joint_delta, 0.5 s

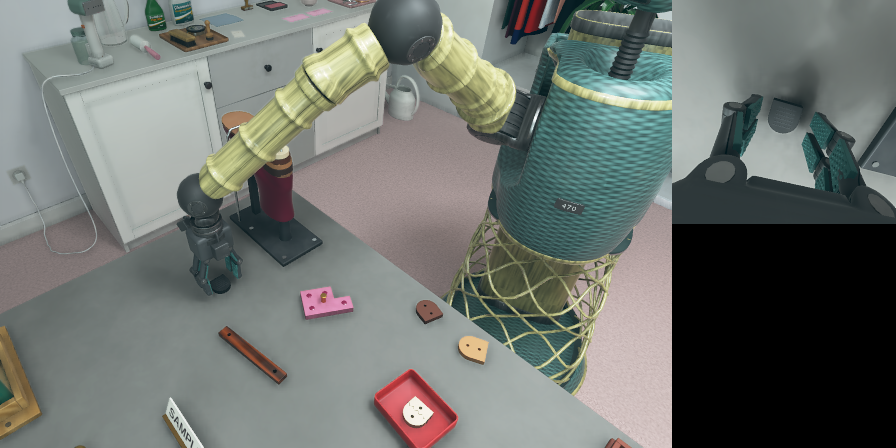R joints 130 12 -39 91 31 -47 -128, 687 -656 37, 0 -1 -100, -94 33 0, 64. Torso joints 482. Camera 1185 -94 804, -67 -35 -65, -47 88 1

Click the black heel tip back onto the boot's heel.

R488505506500508513494500
